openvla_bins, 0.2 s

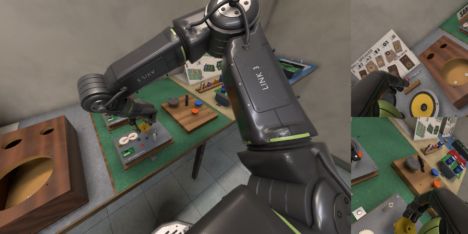R -115 32 469, 0 74 68, 57 -56 61, 35, tips 15 20 124, 23 70 125, 6 70 125, -10 43 56, -22 42 51. L -414 112 -6, 0 74 67, 55 56 -62, 96, tips 15 12 123, 21 -106 124, 4 -106 125, -13 -107 122, -28 -104 102. Base. Head -33 42. Camera 433, 0 -74 -67

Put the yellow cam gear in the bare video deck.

113 139 128 127 101 104 52 128 130 128 128 128 128 128 128 128 128 128 128 128 128 128 128 128 128 128 128 128 255 128 128 128 128 128 128 128 128 128 128 128 128 128 128 128 128 128 128 128 128
